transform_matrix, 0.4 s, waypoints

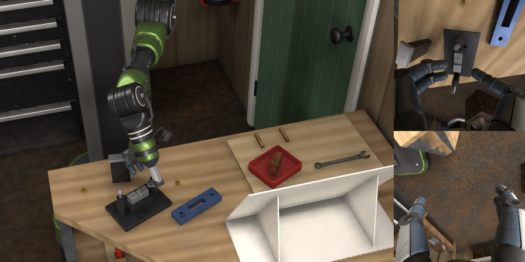R 661 -198 184, 0 0 -100, 100 0 0, 126, tips 0 -75 146, 12 74 147, -12 74 147. L 573 222 109, -7 -8 -99, 72 68 -11, 39, tips 0 29 130, 12 -27 131, -12 -27 131. Base. Camera 1667 448 1285, -74 -6 -67, -8 100 0
right matrix: 0.000 1.000 -0.004 0.661 1.000 0.000 0.000 -0.198 0.000 -0.004 -1.000 0.184; gripper: 0.126; thumb: 0.000 -0.075 0.146; index: 0.012 0.074 0.147; middle: -0.012 0.074 0.147
left matrix: -0.688 0.723 -0.069 0.573 0.726 0.683 -0.080 0.222 -0.011 -0.105 -0.994 0.109; gripper: 0.039; thumb: 0.000 0.029 0.130; index: 0.012 -0.027 0.131; middle: -0.012 -0.027 0.131
base: 0.000 0.000 0.000

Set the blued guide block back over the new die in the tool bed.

right matrix: 0.000 1.000 -0.002 0.661 1.000 0.000 0.000 -0.198 0.000 -0.002 -1.000 0.184
left matrix: -0.693 0.717 -0.075 0.569 0.721 0.688 -0.081 0.314 -0.007 -0.110 -0.994 0.127; gripper: 0.051; thumb: 0.000 0.035 0.132; index: 0.012 -0.034 0.133; middle: -0.012 -0.034 0.133
